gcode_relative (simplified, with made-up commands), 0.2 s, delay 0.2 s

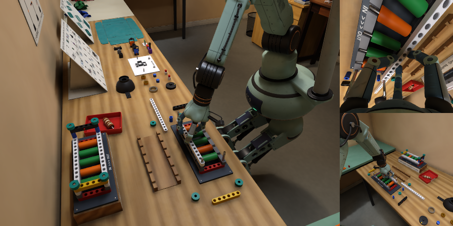R 436 238 54, 25 1 -97, 97 9 25, 29, tips 0 -4 144, 24 22 148, -23 21 148. Base. Camera 647 838 683, -17 -75 -64, -97 25 -3

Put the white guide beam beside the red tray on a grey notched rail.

G91 G1 X0.0 Y-0.1 Z-2.0 A0.0 B0.0 C0.0 S14.1
